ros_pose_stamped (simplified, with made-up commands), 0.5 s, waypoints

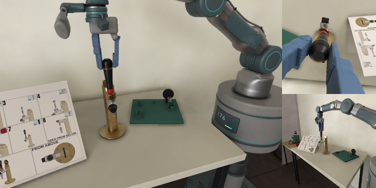R 745 -45 341, 1 1 -100, 97 -24 1, 32. Base. Camera 823 519 497, -32 -84 -43, -93 36 -2
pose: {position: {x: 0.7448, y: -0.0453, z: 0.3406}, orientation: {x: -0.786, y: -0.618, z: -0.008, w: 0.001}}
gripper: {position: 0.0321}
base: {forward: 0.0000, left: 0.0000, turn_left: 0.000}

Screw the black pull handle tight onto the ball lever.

pose: {position: {x: 0.7332, y: -0.0566, z: 0.3404}, orientation: {x: -0.984, y: -0.179, z: -0.001, w: 0.002}}
gripper: {position: 0.0224}
base: {forward: 0.0000, left: -0.0001, turn_left: 0.000}
